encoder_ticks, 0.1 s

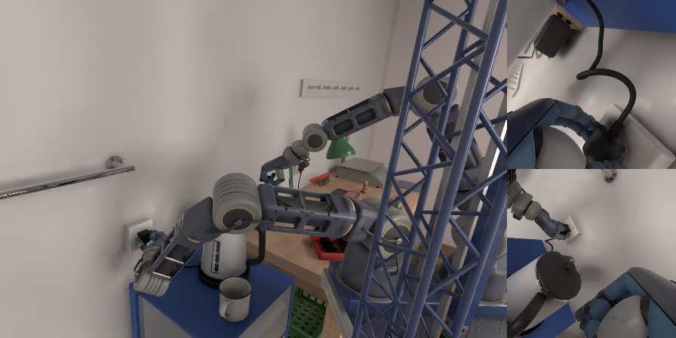R joints -31 28 39 101 -27 16 8, 451 386 319, 2 8 -100, 26 96 9, 0, tips 18 37 68, 15 39 104, 5 36 63, -8 34 56. L joints 101 73 20 78 -91 -71 -65, 408 763 150, 63 77 6, -78 63 3, 32, tips 13 -16 105, 20 -61 105, 5 -61 105, -9 -36 47. Torso joints 673. Camera -433 492 658, 95 -6 -30, -4 -100 7
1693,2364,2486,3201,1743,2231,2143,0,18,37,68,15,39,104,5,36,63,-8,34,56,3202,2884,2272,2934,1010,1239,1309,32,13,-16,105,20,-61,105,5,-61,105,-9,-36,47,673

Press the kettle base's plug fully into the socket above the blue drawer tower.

1693,2364,2486,3201,1743,2230,2144,0,19,38,68,14,41,105,5,36,63,-8,33,56,3201,2884,2273,2933,1011,1239,1309,39,12,-12,104,19,-66,105,5,-66,105,-8,-35,47,673
